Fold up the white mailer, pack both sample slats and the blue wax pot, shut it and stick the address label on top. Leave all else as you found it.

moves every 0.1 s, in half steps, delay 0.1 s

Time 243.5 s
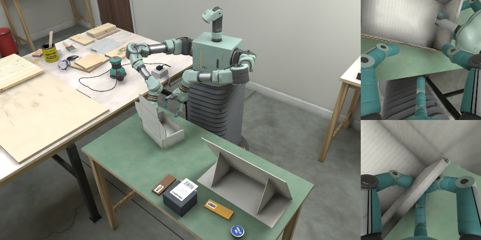C538 R435798631473584453422510562017t500476631i511507629m488506629e418712709 L478770629456590500411457511080t500548647i542476647m458476647e569702606

R504500501514502527500t500514492i481488487m520489487 L584478413540464501500
R500502500508502515500t500520487i474485477m525486478 L577484406541466499500
R500506502505500509500t500515490i483489485m517491486 L572488401541468499500
R500508502501500506500t500514493i486491490m514493491 L570490396541468497500
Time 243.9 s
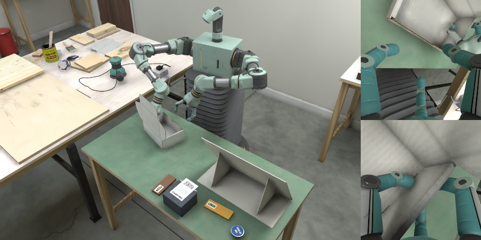C538 R435798631458582461423490562007t500481631i507505627m494503627e426708699 L493767615454588511412456480081t500549647i542476647m458476647e590707602

R498512500501500506500t500516491i485490488m515492489 L565490395541468497500
R498516500501502508500t500517489i483489485m517491486 L546492394541468495500
R496524499t500520487i481488482m520489483 L520496394542470493500
R496530499501502508500 L489500401540472491500
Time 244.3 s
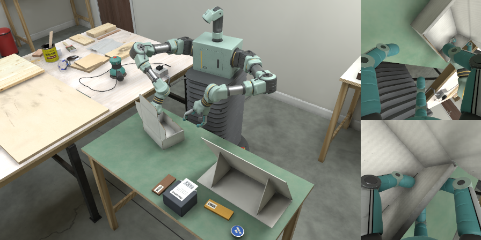C538 R435798631457581461422488562006t500481631i506505629m494503628e426707698 L504765598452585524418466454081t500549647i542476647m458476647e600713601

R496536499 L463506408538476490500
R494540499503502509500 L448508422532478491500
R494542499 L441512441523482494500
R494542499 L441512464513486498500
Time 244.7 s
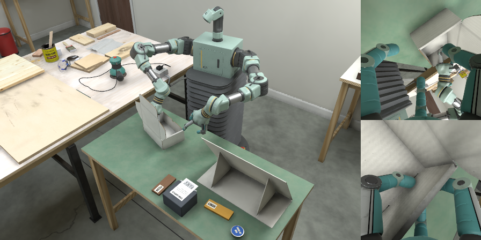C538 R435798631457581461422488561006t500482631i506506629m493504628e426708698 L500765582452580536424483437081t500549647i542476647m458476647e586717600

R494542499 L444512486
L449510503500494500500
R494542499502504513500 L456508521500498500500
L464506530500500498500
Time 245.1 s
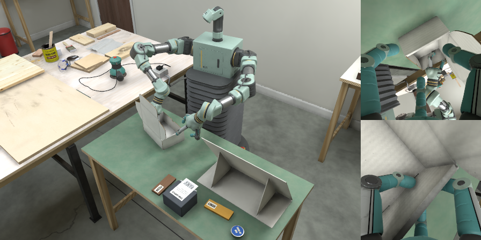C538 R436798631458582461421489561006t500482631i506506629m493504629e426708698 L491767579451578538428487432081t500549647i542476647m458476647e573719602

L475504538502502498500
L491504543501500496500
L512504551494496497500
L529504558489490496500
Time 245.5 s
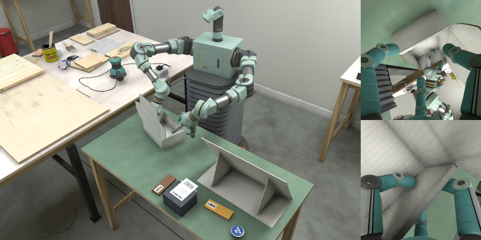C538 R436798631458582460421489561006t500482631i506506629m493504629e426708698 L486768585452579538428489432081t500549647i542476647m458476647e572720602

L533504567483486495500
L526506571479482494500e573462498
L509508579475478494500
L498508569476480496500
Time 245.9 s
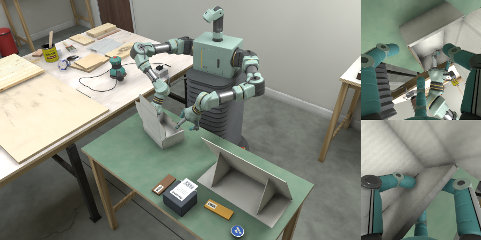C538 R436798631458582460421489561006t500482631i506506629m493504629e426708698 L491769594452582529432485429081t500549647i542476647m458476647e586716600

L494504546484488497500
hold
hold
hold
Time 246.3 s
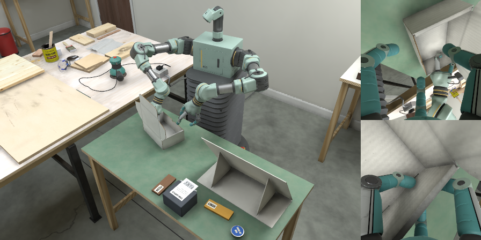C538 R436798631458582460421489561006t500482631i506506629m493504629e426708698 L491770604451586513439477424081t500549647i542476647m458476647e589710601

hold
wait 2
L494502497
L494504497
L494504497
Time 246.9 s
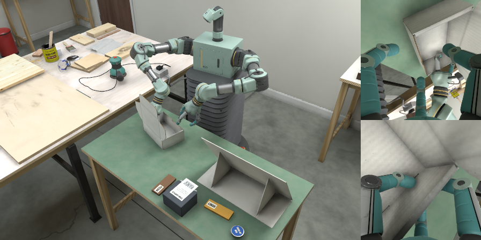C538 R436798631458582460421489561006t500482631i506506629m493504629e426708698 L491770604451586513439477424081t500549647i542476647m458476647e589710601

hold
hold
hold
R494534501 L539496484499514504500
R494526501502502513500 L578492471496528510500
